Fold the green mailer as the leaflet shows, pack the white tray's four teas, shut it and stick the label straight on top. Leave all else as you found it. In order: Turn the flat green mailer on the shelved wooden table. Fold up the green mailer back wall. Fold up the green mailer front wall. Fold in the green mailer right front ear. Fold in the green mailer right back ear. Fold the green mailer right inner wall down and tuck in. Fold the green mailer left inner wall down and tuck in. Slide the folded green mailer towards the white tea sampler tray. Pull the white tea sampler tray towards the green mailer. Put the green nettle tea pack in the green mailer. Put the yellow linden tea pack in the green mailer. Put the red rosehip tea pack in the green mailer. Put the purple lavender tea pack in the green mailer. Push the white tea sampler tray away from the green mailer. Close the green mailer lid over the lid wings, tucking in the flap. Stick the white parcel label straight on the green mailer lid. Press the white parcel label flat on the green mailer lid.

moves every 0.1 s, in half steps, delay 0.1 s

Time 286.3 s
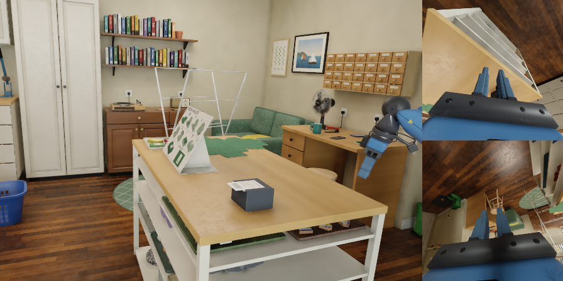C513 R732565605499581559400500498020e766561513 L630585493479597515444500417021e697561436

B500443575
B500443575
B501442576
B501442576
B500442576
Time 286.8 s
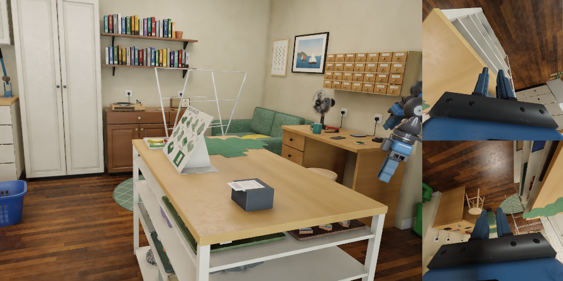C513 R708565623482581556405500469020e767561544 L643585486475597508471500404021e723561451

B500443574
B501445573
B501446571
B500447569
B500450567
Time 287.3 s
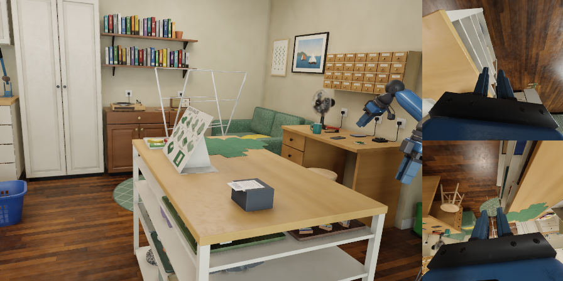C513 R680566633467581548417500444020e760561574 L656585484474597501499500400021e743561472

B500452563
B500454560
B500458556
B500461552
B499464547
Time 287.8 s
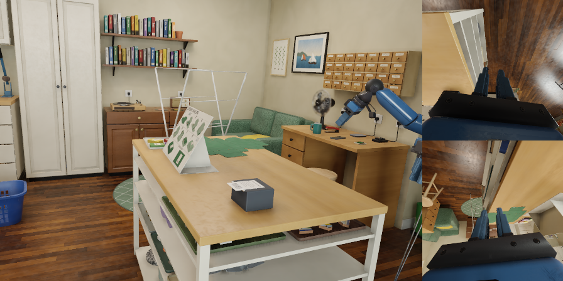C513 R657566635457581540432500426020e747561595 L667585484475597495521500402021e755561492

B499468542
B499472537
B499476532
B499480527
B499484521
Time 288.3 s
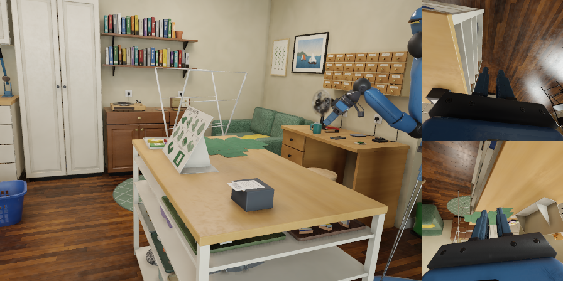C513 R644566634452581534442500418020e740561605 L673585485476597491534500406021e759561504

B500488515
B500493509
B500497504
B499497501
B499493500
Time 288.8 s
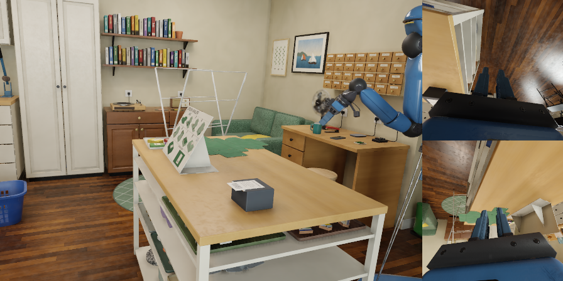C513 R639566633451581532446500416020e736561609 L675586486476597491538500407021e760561509

B499488500
B499483500
B499478499
B498473500
B498469500
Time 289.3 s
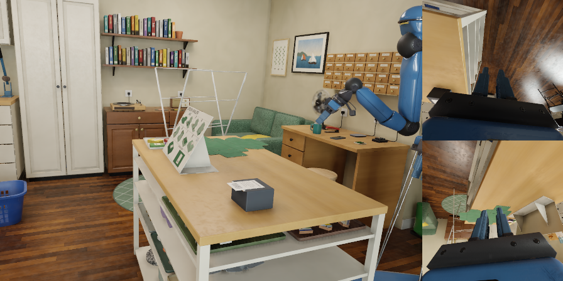C513 R636566643451581532446500416020e732561619 L672586496476597491538500407021e757561519

B498465500
B497461500
B497458500
B497454500
B497451501
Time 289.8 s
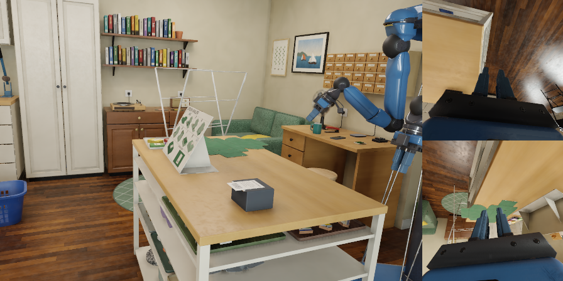C513 R630565662451581532446500416020e727561636 L666586514476597491538500407021e751561535

B496449501
B496448500
B496446500
B496444500
B496443500
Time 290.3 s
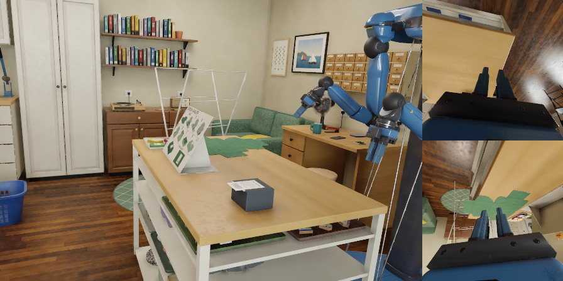C513 R620565693451581532446500416020e716561669 L656586545476597491538500407021e741561569

B496443500
B496443501
B496444501
B497445500
B497447500
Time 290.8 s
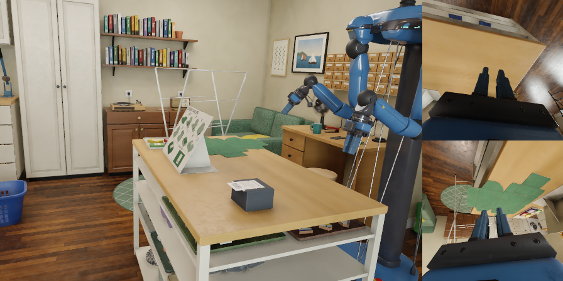C513 R610566723451581532446500416020e706561699 L646585576476597490538500407021e731561599

B496448500
B496450500
B497453500
B497457501
B497460501
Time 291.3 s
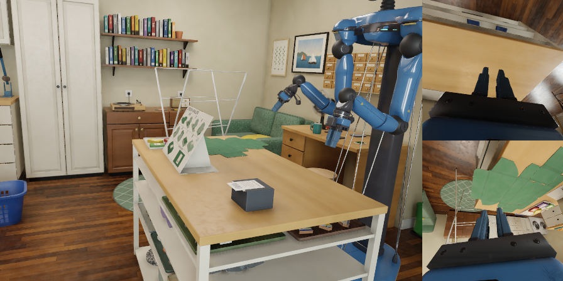C513 R601566749451581531446500416020e697561725 L637585601476597490538500408021e722561625

B498464500
B498468500
B498472500
B498476500
B499481500
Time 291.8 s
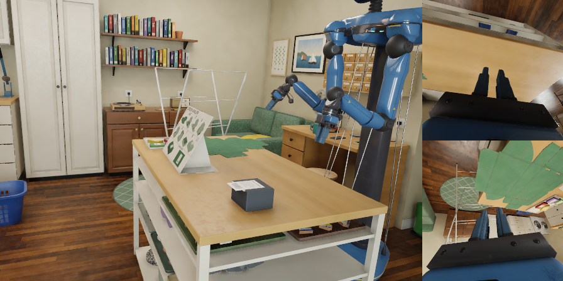C513 R595566765451581532446500416020e692561741 L632586618476597490538500408021e717561641

B499486500
B499491500
hold
hold
hold
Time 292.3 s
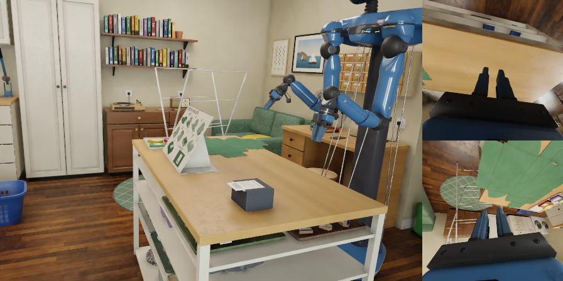C513 R594566769451581532446500416020e690561745 L630586622476597490538500408021e715561645

hold
hold
hold
R463520479496490489500 L447504511500518506500
R428538455494478477500 L394508519502536512500
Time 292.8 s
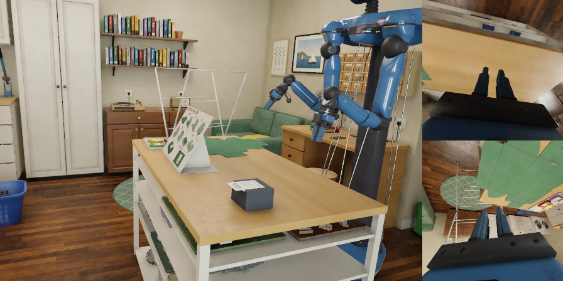C513 R591567767452583529449501414020e686561745 L626586622473596492533501406021e713561644

R413542447493474473500 L372510522502540512500
R413544447491474473500 L370510522501540515500
R417542448491474473500 L375510523501542515500
R421540448494474475500 L379506524501542515500
R424538450492474475500 L381504523501542516500
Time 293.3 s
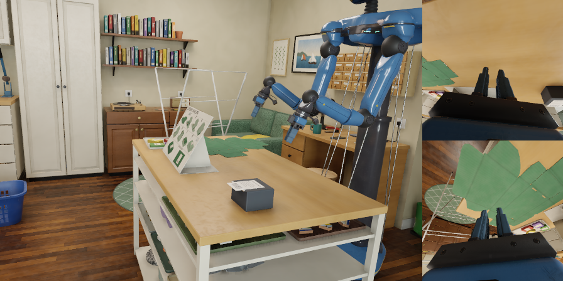C513 R568580752470595514473506404020e657559745 L591589628462592506494504400021e690556640

R423538448491474473500 L381506523503542516500
R420540449491474473500 L377508524503540514500
R420540451492476475500 L379508524501540515500
R431534458493478479500 L397506520501536515500
R442526465494482483500 L415504516502530512500
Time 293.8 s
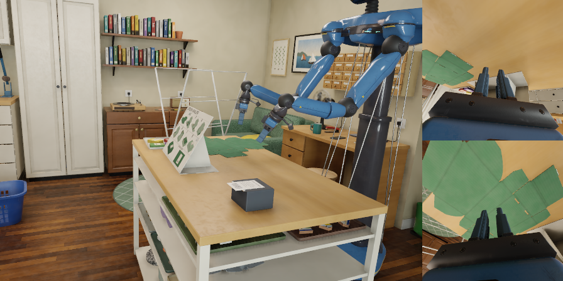C513 R547591738493600503497502400020e630547742 L559591634456587523457502410021e664541636

R452522470495484485500 L427502516501524510500
R473512482497490492500 L457498510500516506500
hold
hold
R503498501498500501500 L502498499
